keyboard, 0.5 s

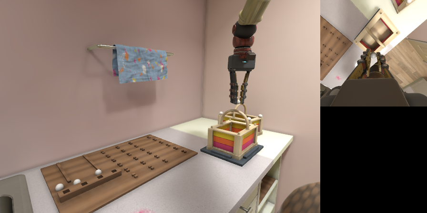R 327 101 701, -2 100 -1, 100 2 -1, 19. Base. Camera 351, 0 18 98, 100 1 0

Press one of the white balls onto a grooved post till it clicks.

> d91 f47 w49 e5 x9
